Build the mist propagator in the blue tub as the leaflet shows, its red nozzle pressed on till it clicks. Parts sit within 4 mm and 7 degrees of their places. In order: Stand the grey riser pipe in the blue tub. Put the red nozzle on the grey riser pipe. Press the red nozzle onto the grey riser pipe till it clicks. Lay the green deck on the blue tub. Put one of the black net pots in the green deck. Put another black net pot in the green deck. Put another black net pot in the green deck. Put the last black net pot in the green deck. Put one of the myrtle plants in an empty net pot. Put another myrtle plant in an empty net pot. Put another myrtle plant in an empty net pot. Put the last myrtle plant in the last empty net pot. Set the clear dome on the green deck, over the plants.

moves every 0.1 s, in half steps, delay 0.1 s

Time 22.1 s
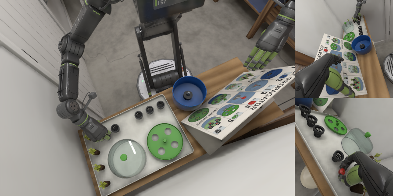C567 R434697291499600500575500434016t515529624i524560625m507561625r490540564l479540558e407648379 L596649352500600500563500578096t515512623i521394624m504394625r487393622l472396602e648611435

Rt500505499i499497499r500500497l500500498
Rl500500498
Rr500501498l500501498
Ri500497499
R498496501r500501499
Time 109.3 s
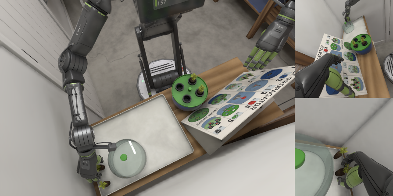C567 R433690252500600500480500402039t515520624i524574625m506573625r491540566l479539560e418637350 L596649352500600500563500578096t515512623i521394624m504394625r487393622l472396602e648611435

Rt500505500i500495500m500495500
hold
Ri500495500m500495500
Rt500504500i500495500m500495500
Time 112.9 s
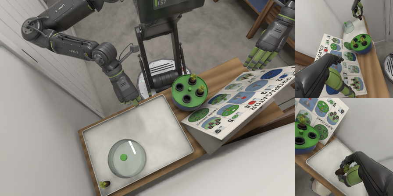C567 R477662320500600500552500415018t516528625i524561625m507561625r490541561l478540555e393618371 L596649352500600500563500578096t515512623i521394624m504394625r487393622l472396602e648612435

R600500548500470500500
R603500542500470500500t499506499
R604502535502472499500
R603504530502474499500
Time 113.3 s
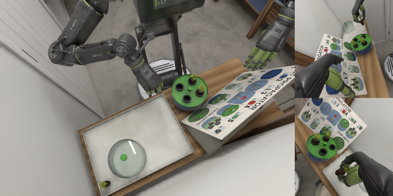C567 R496663330499600500568500427018t516528625i524561625m507561625r490541561l478540555e409638360 L596649352500600500563500578096t515512623i521394624m504394625r487393622l472396602e648612435

R599506523499476498500
R590506517499478498500
R565506509499484498500
R538506505499492498500
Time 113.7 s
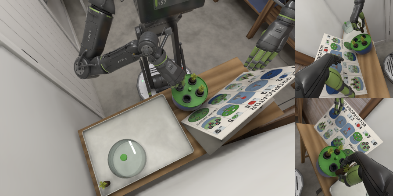C567 R518664335499600500581500441018t515528625i524561625m507562625r490541561l478540555e430648350 L596649352500600500563500578096t515512623i521394624m504394625r487393622l472396602e648612435

R513504502
R501500502
R496498500500500500500
hold
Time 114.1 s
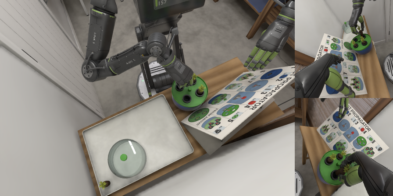C567 R525666336500600500584500446018t515528625i524561625m507562625r490541561l478540555e435650348 L596649352500600500563500578096t515512623i521394624m504394625r487393622l472396602e648612435

hold
hold
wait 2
R494500501
hold
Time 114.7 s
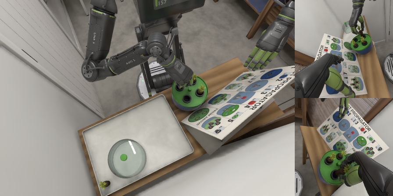C567 R525666336500600500584500446018t515528625i524561625m507562625r490541561l478540555e435649348 L596649352500600500563501578096t515512623i521394624m504394625r487393622l472396602e648612435

hold
hold
R498506501
R497514502
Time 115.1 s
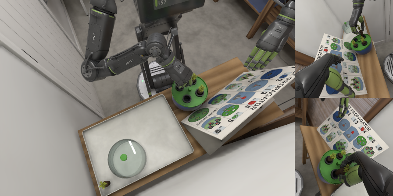C567 R525666336500600500584500446018t515528625i524561625m507562625r490541561l478540555e435649349 L596649352500600500563501578096t515512623i521394624m504394625r487393622l472396602e648612435

R497524502
R497528502
R498530501
R498530501
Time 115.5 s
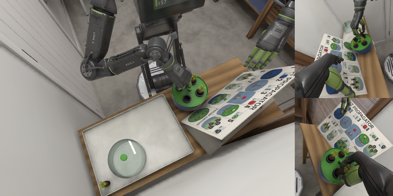C567 R525672336499600500584500446018t515528625i524561625m507562625r490541561l478540555e433651351 L596649352500600500563501578096t515512623i521394624m504394625r487393622l472396602e648612435

R497524502
R497518502t501504499i500498500m500498500
R498510501t500501500i500499500m500499500
R498502501t500499500i500501500m500501500
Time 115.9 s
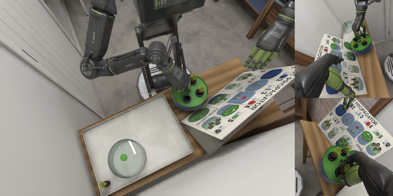C567 R525677336500600500584500446018t515528625i524561626m507562626r490541561l478540555e432653354 L596649352500600500563501578096t515512623i521394624m504394625r487393622l472396602e648612435

R497500502502500499500t500497500i500504500m500504500
Rt500495500i500506500m500506500
Rt500494500i500509500m500510500r500500502l500500502
Rt500498500i500509500m500509500r500499503
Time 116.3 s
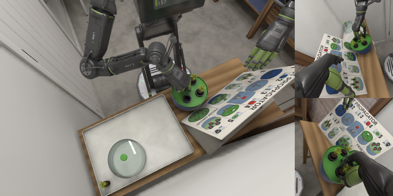C567 R525677336500600500584500446027t515524625i524566625m507566625r490541561l478540555e431653354 L596649352500600500563500578096t515512623i521394624m504394625r487393622l472396602e648612435

Ri500504500m499507500r500498503
Rm500502500r500499503l500500502
Ri500498500m500498500
hold
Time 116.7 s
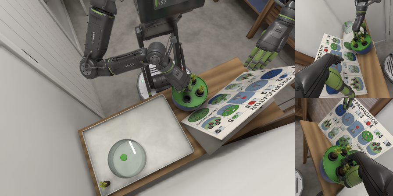C567 R525677336500600501584500446035t515523625i524571625m506573625r490540565l478540558e431653354 L596649352500600500563501578096t515512623i521394624m504394625r487393622l472396602e648612435

Rm500498500r500500501
hold
R498496501l501499501
R498486501
R498470501
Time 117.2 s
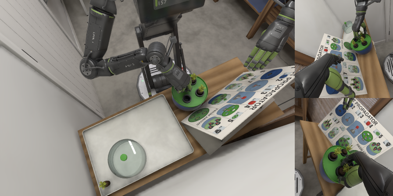C567 R525676336500600501584500446033t515523625i524570625m506571625r490540566l478539559e431653354 L596649352500600500563501578096t515512623i521394624m504394625r487393622l472396602e648612435

R498442501
R497422499t500497499i500504500m500503500
R492422495500502500500
R483434484500506500500
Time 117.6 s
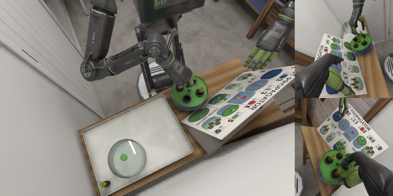C567 R525664336500600500584500446036t515522624i524572625m506572625r490540566l479539560e434650349 L596649352500600500563500578096t515512623i521394624m504394625r487393622l472396602e648612435

R463452459500514500500t500499500
R443470434500522500500
R430484421500526500500
R426492419500528500500e443468514
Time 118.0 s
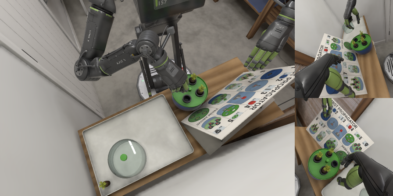C567 R516655325500600500577500436039t515520624i524574625m506574625r490540566l479539560e431643345 L596649352500600500563501578096t515512623i521394624m504394625r487393622l472396602e648612435

R425500417498530501500
R427502416498530501500
R427504416500530500500
R428506418500530500500
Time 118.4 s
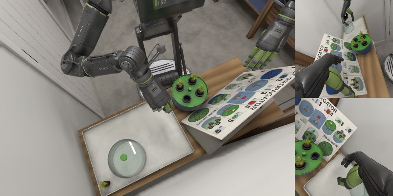C567 R500655307500600500561500421039t515520624i524574625m506574625r490540566l479539560e420638349 L596649352500600500563501578096t515512623i521394624m504394625r487393622l472396602e648611435

R425508417498528501500
R425510417498528501500
R428510418498530501500
R429512419498530501500
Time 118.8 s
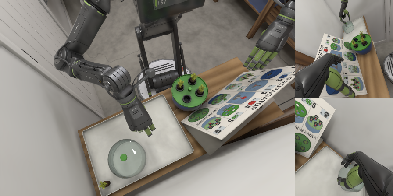C567 R486656291500600501545500411039t515520624i524574625m506574625r490540566l479539560e414635351 L596649352500600500563500578096t515512623i521394624m504394625r487393622l472396602e648611435

R428512418498530501500
R428512418498528501500
R429512419498528501500
R429514419498530501500
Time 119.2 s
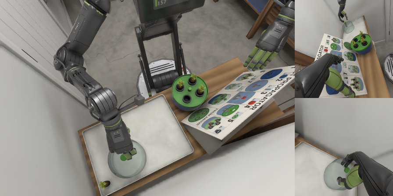C567 R469660270500600501522500402039t515520624i524574625m506574625r490540566l479539560e415634350 L596649352500600500563500578096t515512623i521394624m504394625r487393622l472396602e648611435

R431516418498530501500
R431520418498528501500
R431522418498528501500
R432524420498528501500
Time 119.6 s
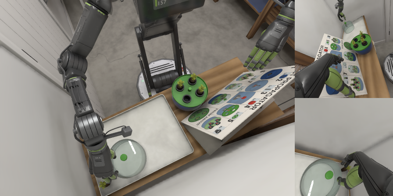C567 R453664252500600501500501400039t515520624i524574625m506574625r490540566l479539560e420633345 L596649352500600500563500578096t515512623i521394624m504394625r487393622l472396602e648611435

R438526426498526501500
R447528437498522501500
R465526458498516501500
R482520478
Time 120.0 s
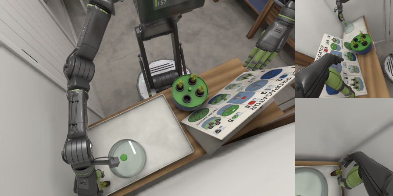C567 R441670237501600501482501402039t515520624i524574625m506574625r490540566l479539560e430629337 L596649352500600500563500578096t515512623i521394624m504394625r487393622l472396602e648611436

R493510493497504502500
hold
hold
hold
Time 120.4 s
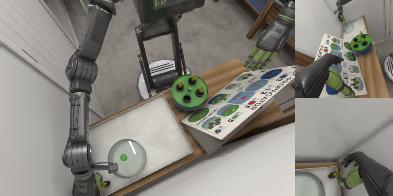C567 R439673235500600500479500402039t515520624i524574625m506574625r490540566l479539560e433629335 L596649352500600500563500578096t515512623i521394624m504394625r487393622l472396602e648611436

hold
hold
hold
R502498503
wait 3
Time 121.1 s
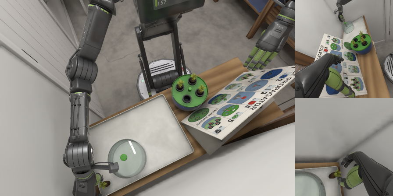C567 R439673235500600500479500402039t515520624i524574625m506574625r490540566l479539560e433629335 L596649352500600500563500578096t515512623i521394624m504394625r487393622l472396602e648611436

R499506503
R500518504
R500536504
R500546504500498500500
R500552504
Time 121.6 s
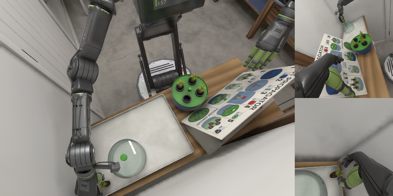C567 R440677236500600500479500402039t515520624i524574625m506574625r490540566l479539560e434630336 L596649352500600500563500578096t515512623i521394624m504394625r487393622l472396602e648611436

R499552503500500500500
R499540503
R499524503
R499510503
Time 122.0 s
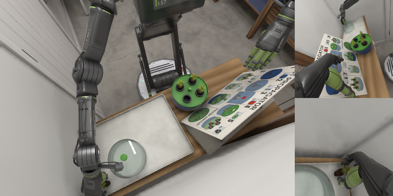C567 R440688236500600500480500402039t515520624i524574625m506574625r490540566l479539560e437633336 L596649352500600500563500578096t515512623i521394624m504394625r487393622l472396602e648611436

R499502503
hold
Rt500505500i500495500m500495500
hold
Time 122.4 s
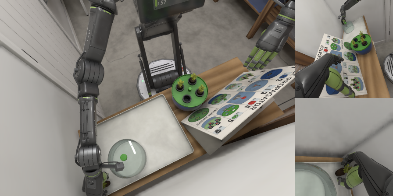C567 R440690236500600500480500402039t515520624i524574625m506574625r490540566l479539560e437634336 L596649352500600500563500578096t515512623i521394624m504394625r487393622l472396602e648611436

Ri500495500m500495500
Rt500503500i500495500m500495500
Rt500503500i500495500m500495500
Rt500503500i500495500m500495500
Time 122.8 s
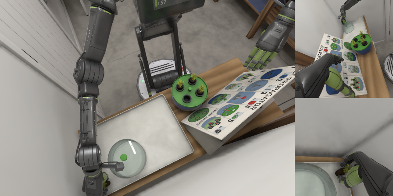C567 R440690236500600500480500402026t515525624i524567625m506567625r490540566l479539560e437634336 L596649352500600500563500578096t515512623i521394624m504394625r487393622l472396602e648611436

Rt500504500i500495500m500495500
Rt500504500i500495500m500495500
Rt500499500i500495500m500495500
Rt500502499i499499499m500499499
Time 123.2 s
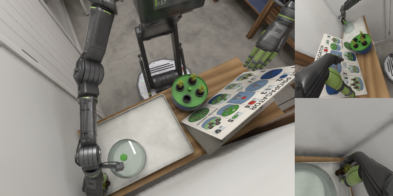C567 R440690236500600500480500402019t515528625i524562626m506562626r490540566l479539560e437634336 L596649352500600500563500578096t515512623i521394624m504394625r487393622l472396602e648611436

Rt500506499i499499499m500499499r500501498l500500498
Rt500508499i499499499m500499499r500500497
Rr500500497l501500497
Rt500505499r500500497
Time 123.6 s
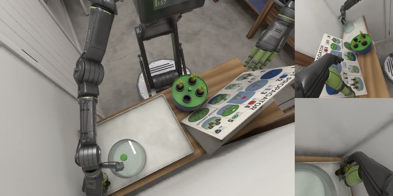C567 R440690236500600500480500402018t515528624i524562625m507562625r490540564l479539558e437634336 L596649352500600500563500578096t515512623i521394624m504394625r487393622l472396602e648611436

hold
R499496503r500501498l500501499
R501486502
R498470501
R498442501
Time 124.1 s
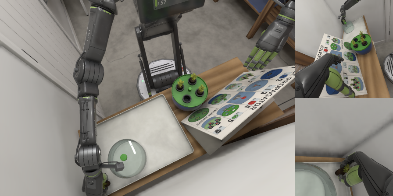C567 R440689236500600500480500402018t515528625i523562625m507562625r490541561l479540555e437633336 L596649352500600500563500578096t515512623i521394624m504394625r487393622l472396602e648611436

R501420502e477474498
R508404505500498500500
R516398511500494500500
R538408524502488499500
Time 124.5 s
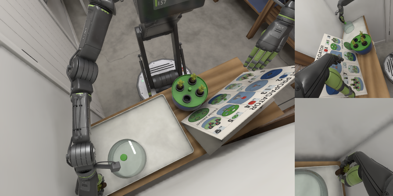C567 R440674236500600500480500402018t515528624i523562625m507562625r490541561l479540555e432629336 L596649352500600500563500578096t515512623i521394624m504394625r487393622l472396602e648611436

R559424539502482499500
R575446550500476500500
R582464557500472500500
R587478561502470499500
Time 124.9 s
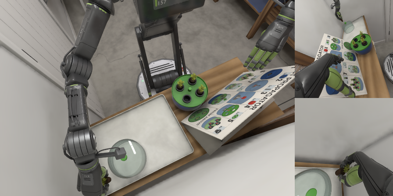C567 R449659242500600500490500400018t515528624i523562625m507562625r490541561l479540555e428628338 L596649352500600500563500578096t515512623i521394624m504394625r487393622l472396602e648611436

R587486564502470499500
R584492568502470499500e492512510
R585496570502470499500
R584500571502470499500
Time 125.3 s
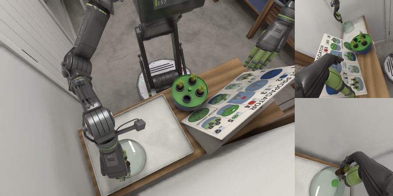C567 R470654256499600500515500401018t515528624i523562625m507562625r490541561l479540555e425631340 L596649352500600500563500578096t515512623i521394624m504394625r487393622l472396602e648611436

R582502572501470497500
R580506573501470497500
R578508574502470499500
R577508575502470499500
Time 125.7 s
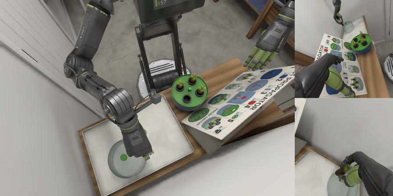C567 R488655272500600500536500407018t515528624i523562625m507562625r490541561l479540555e426635342 L596649352500600500563500578096t515512623i521394624m504394625r487393622l472396602e648611435

R575508576500470500500
R573510577500470500500
R572512578502470499500
R571514581502470499500
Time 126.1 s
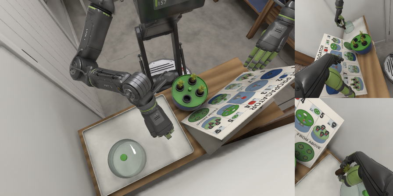C567 R505657288499600500556500417018t515528624i523562625m507562625r490541561l479540555e430639343 L596649352500600500563500578096t515512623i521394624m504394625r487393622l472396602e648611435

R568512580499472498500
R565514582499472498500
R563516583502470499500
R557516577502474499500
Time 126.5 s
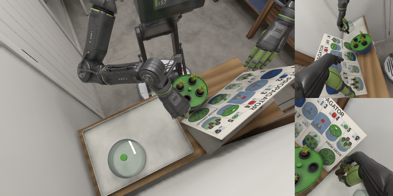C567 R520661305500600499573500431018t515528624i523562625m507562625r490541561l479540555e436644343 L596649352500600500563500578096t515512623i521394624m504394625r487393622l472396602e648611435

R549516568500478500500
R532516548500484500500
R516512530502490499500
R505504516
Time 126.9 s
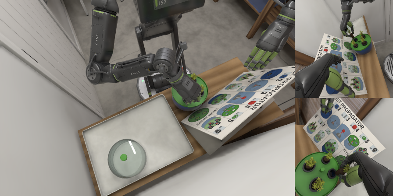C567 R531665319499600500583500444018t515528624i523562625m507562625r490541561l479540555e442648344 L596649352500600500563501578096t515512623i521394624m504394625r487393622l472396602e648611435

hold
R498498501
hold
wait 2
R496498500
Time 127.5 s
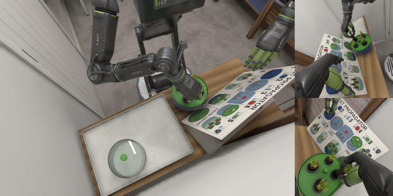C567 R532666321500600500584500446018t515528624i523562625m507562625r490541561l479540555e442648344 L596649352500600500563501578096t515512623i521394624m504394625r487393622l472396602e648611435

hold
R496498500
hold
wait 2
R497506502
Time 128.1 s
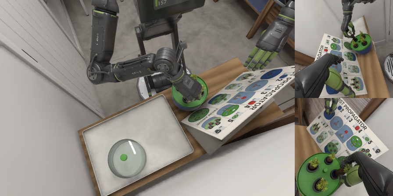C567 R532666321500600500584500446018t515528624i523562625m507562625r490541561l479540555e442648344 L596649352500600500563501578096t515512623i521394624m504394625r487393622l472396602e648611435

R497516502
R497524502
R497528502
R497530502
